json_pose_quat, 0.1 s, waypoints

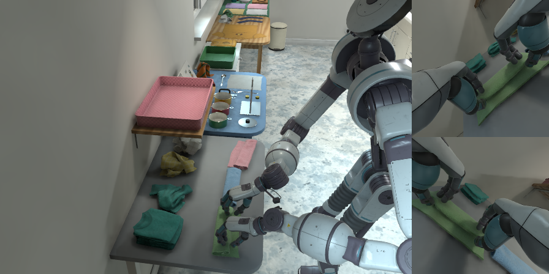R 519 203 782, 28 0 -96, 94 18 28, 18, tips 21 38 153, 30 77 155, 6 77 155. L 515 364 781, 28 2 -96, -95 17 -27, 17, tips 22 -40 152, 30 -76 154, 6 -77 154. Base. Camera 456 1285 1892, 13 -82 -56, -99 -15 -1
{"right": {"position": [0.519, 0.203, 0.782], "rotation": [0.110, 0.634, 0.760, 0.091], "gripper": 0.018, "thumb": [0.021, 0.038, 0.153], "index": [0.030, 0.077, 0.155], "middle": [0.006, 0.077, 0.155]}, "left": {"position": [0.515, 0.364, 0.781], "rotation": [0.112, -0.640, 0.755, -0.085], "gripper": 0.017, "thumb": [0.022, -0.040, 0.152], "index": [0.030, -0.076, 0.154], "middle": [0.006, -0.077, 0.154]}, "base": [0.000, 0.000, 0.000]}

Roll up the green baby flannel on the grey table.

{"right": {"position": [0.517, 0.203, 0.784], "rotation": [0.076, 0.637, 0.765, 0.057], "gripper": 0.019, "thumb": [0.022, 0.038, 0.153]}, "left": {"position": [0.512, 0.364, 0.781], "rotation": [0.074, -0.644, 0.759, -0.057], "gripper": 0.015, "thumb": [0.022, -0.042, 0.152], "index": [0.030, -0.075, 0.154], "middle": [0.006, -0.076, 0.154]}}
